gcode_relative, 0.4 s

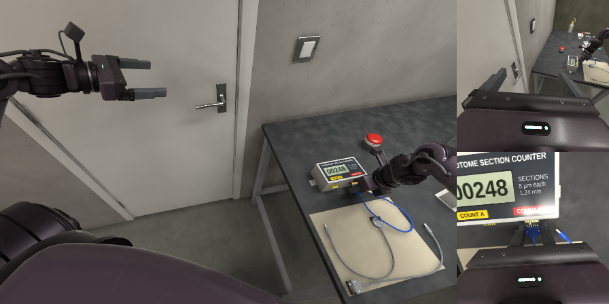R 621 -280 25, 20 14 -97, 56 -83 0, 31. L 479 376 402, 77 -55 -31, -61 -78 -12, 110. Base. Camera 127 29 668, 58 23 -78, 37 -93 0

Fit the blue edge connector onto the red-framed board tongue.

T1 G91 G1 X-2.5 Y-1.8 Z-1.9 A-0.6 B0.7 C0.3 S0.0
